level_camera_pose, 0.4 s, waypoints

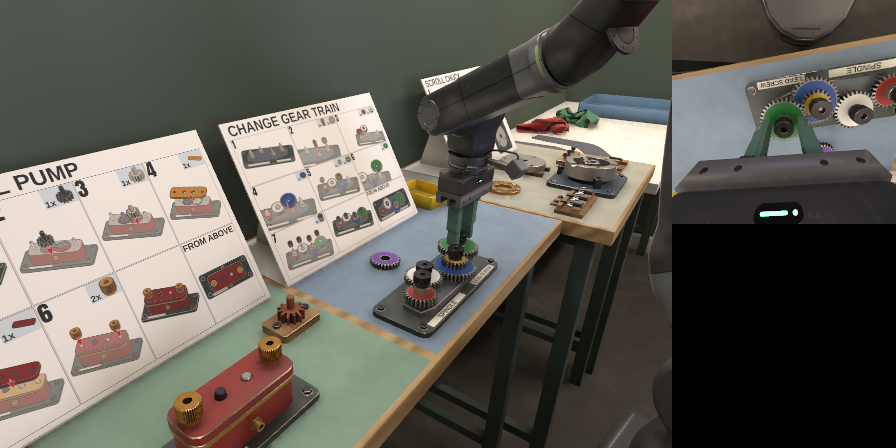R 218 370 752, 0 100 0, -69 0 -72, 36. Camera 442, 0 42 91, 100 1 0
R555592438500600500431500428036

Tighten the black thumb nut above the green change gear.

R554593438500600500520500402036
